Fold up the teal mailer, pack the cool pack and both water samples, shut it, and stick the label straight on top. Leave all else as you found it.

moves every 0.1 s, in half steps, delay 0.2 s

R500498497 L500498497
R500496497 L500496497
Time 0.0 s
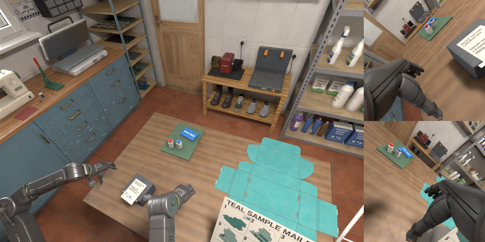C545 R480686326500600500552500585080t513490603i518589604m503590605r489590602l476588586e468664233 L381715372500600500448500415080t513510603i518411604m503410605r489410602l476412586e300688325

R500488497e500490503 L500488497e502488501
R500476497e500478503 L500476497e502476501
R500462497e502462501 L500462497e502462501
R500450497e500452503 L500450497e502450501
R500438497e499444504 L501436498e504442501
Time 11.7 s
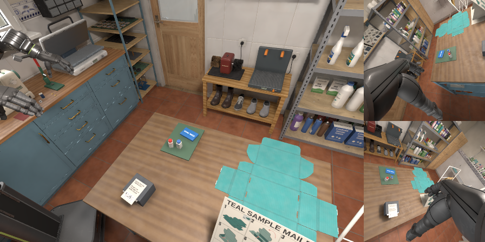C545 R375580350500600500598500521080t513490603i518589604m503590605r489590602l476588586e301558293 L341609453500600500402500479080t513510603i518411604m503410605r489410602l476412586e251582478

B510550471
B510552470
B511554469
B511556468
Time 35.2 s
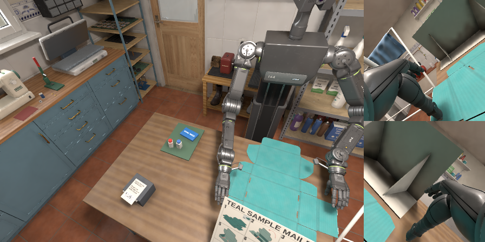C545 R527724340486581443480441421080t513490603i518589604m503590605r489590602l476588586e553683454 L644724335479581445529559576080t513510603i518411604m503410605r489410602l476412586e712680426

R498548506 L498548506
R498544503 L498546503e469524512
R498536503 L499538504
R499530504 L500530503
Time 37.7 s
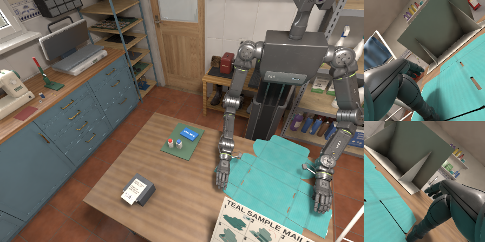C545 R532733365484581444479442421080t509487602i518589604m503590605r489590602l476588586e558696479 L628733334475582448537558573080t506513601i518411604m503410605r489410602l476412586e698686423

R524504624504504498500t511500501 L428500516499510504500t517498501
R528504622507502498500t513500501 L428500516499510504500t519500501
R532506620511500496500t514501501 L428500516499510504500t519501500
R536506618515496494500 L430502513499510502500t516503499
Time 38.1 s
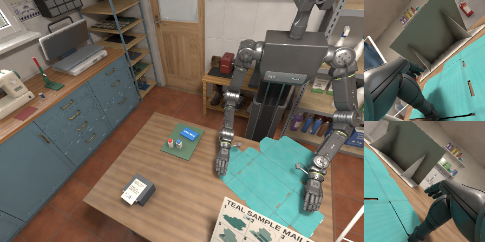C545 R535733384483582446477443421080t507487602i518589604m503590605r489590602l476588586e563698498 L618733335472582449541558570080t507508603i518411604m503410605r489410602l476412586e692686421

R542508617518494493500t509499500 L430504513499510502500
R547510613520490493500 L430504513499510502500t509504498
R551512611522486494500t504497499e480460600 L430504513499510502500t506504498
R556512608522482494500t502497499e472454594 L430504513499510502500t504506498
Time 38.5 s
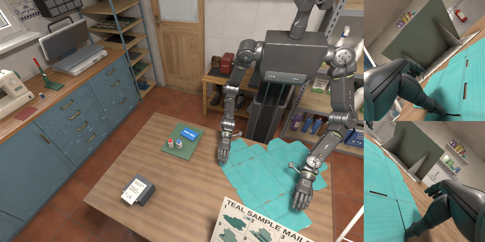C545 R540734403486586451477449417080t517491604i518589604m503590605r489590602l476588586e565696516 L608733337469581451545558568080t519507604i518411604m503410605r489410602l476412586e686686420

R563512605524480495500t500496499e468452589 L432504514499510502500t502507498
R570508600524476495500t497497499e468450579 L433504512499510502500t502507498
R575508597522474497500e469450572 L432506514498512503500t502506498
R580510590522472497500t497499499 L432506514498510503500t503506498
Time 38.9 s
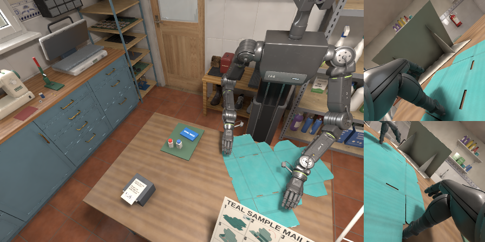C545 R549736420492592461483460410080t519489603i518589604m503590605r489590602l476588586e562690530 L598733339466582453549558565080t518508604i518411604m503410605r489410602l476412586e679686418

R585510584521468498500t497500500 L432506517498510503500t503504498
R591512576520466497500t497500500 L431506518498510503500
R595510570517462498500t500501500 L431506518498510503500t511501500
R600508563513460500500t499501500 L429506521498510506500t513498502
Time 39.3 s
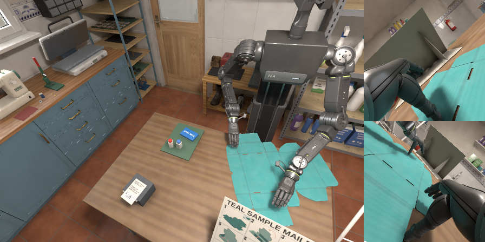C545 R561737435498596471496471404080t515488603i518589604m503590605r489590602l476588586e558682541 L588733341464582456553557563080t508514602i518411604m503410605r489410602l476412586e672685416

R604506558508458499500 L428504526498510506500t518496504
R607504551506456499500 L428504529500510510500t521492505
R603504546504458498500 L427500533502510514500t525488508
R576502532501468498500 L447500527t523489506
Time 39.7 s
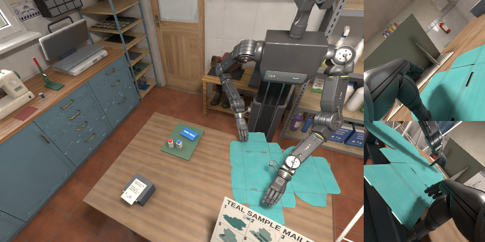C545 R577738446502598478516478404080t512489603i518589604m503590605r489590602l476588586e554678545 L579733343465583457559556559080t496521596i518411604m503410605r489410602l476412586e664683415

Lt523486507
Lt526482509
R502500497501496498500 Lt523483507
Lt524482507
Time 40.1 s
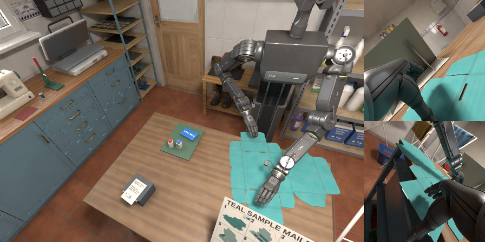C545 R591739452506598480533479408080t512489603i518589604m503590605r489590602l476588586e552676546 L572733344462583459559556558080t501517599i518411604m503410605r489410602l476412586e657682416

Lt523484505
hold
Lt517502499
Lt509509498
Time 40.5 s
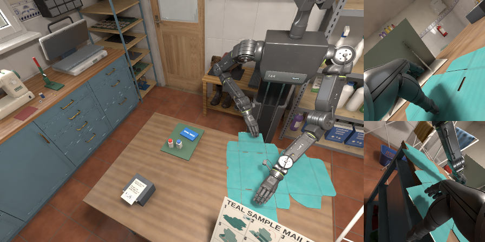C545 R591739452507598480535479409080t512489603i518589604m503590605r489590602l476588586e551676545 L570734346461583460560556557074t511498606i518411604m503410605r489410602l476412586e656682417

R502500501 Lt504513497
Lt500515497
Lt498517496
R504500501 L509498502t496517495 B500500498
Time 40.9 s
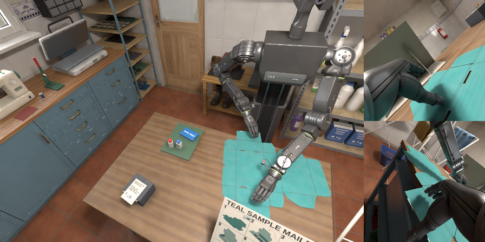C545 R591739451507598481534479408080t512489603i518589604m503590605r489590602l476588586e551676545 L569734347458581460558558557073t526496606i518411604m503410605r489410602l476412586e656685420

R505500496500498500500 L518500496498498499500t492517495e516502495 B500500495
R509500494500496500500 L530502493498494499500t492517494e528502493 B500500490
R512500491500492500500 L541502489498492499500t493518494 B500500486
R516500489500492500500 L551504486500490500500t493517493 B500500483
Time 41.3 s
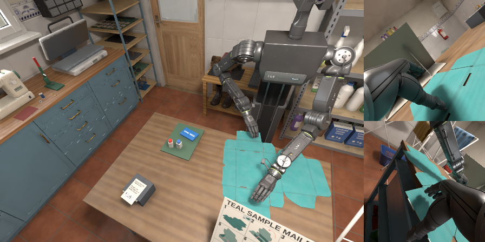C545 R591739452507598480534479408080t512489603i518589604m503590605r489590602l476588586e552676546 L568733347457581460558559556080t523503605i518411604m503410605r489410602l476412586e656685420

R518500486500490500500 L559504482500490500500t493517493 B500500481
R519500484500490500500 L563504480499490502500t491516493 B500500479
R519500484500488500500 L566506479497490500500t491516492 B500500478
R519500484500488500500 L566506479497490500500t492515493 B500500479
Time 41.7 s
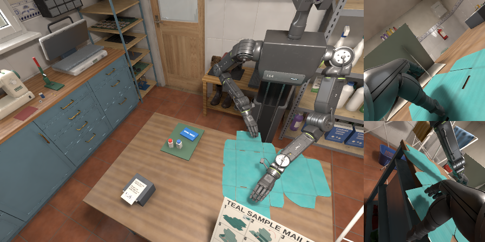C545 R591739452507598480533479408080t512489603i518589604m503590605r489590602l476588586e552678547 L567733348458581460558558557080t518508604i518411604m503410605r489410602l476412586e658685416

R516500485500490500500 L561506479497490500500t493514493 B500500482
R515500486500490500500 L556506482497490500500t492514493 B500500485
R513500490 L548506483497492500500 B500500488
R510500493 L537506488 B500500492
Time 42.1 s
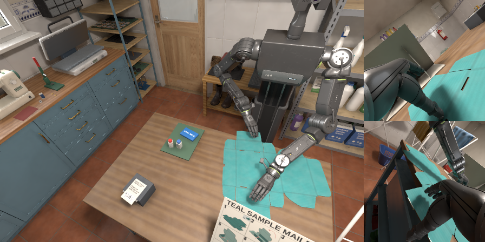C545 R591739452507598480533479408080t512489603i518589604m503590605r489590602l476588586e553680548 L567733348457581460559558556080t515510604i518411604m503410605r489410602l476412586e660685414

Lt492513493
R504498495500498500500
hold
L508506499497500500500t495509495
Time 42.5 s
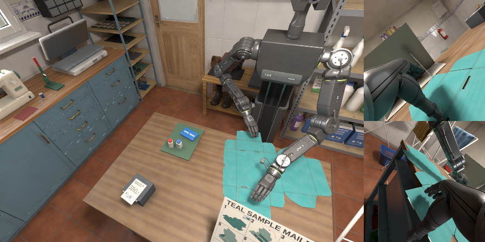C545 R591739452507598480534479408080t512489603i518589604m503590605r489590602l476588586e553681548 L568733348458581460558558557080t513513602i518411604m503410605r489410602l476412586e661686413

R503500500
Lt495508495
Lt495508496
Lt496507496
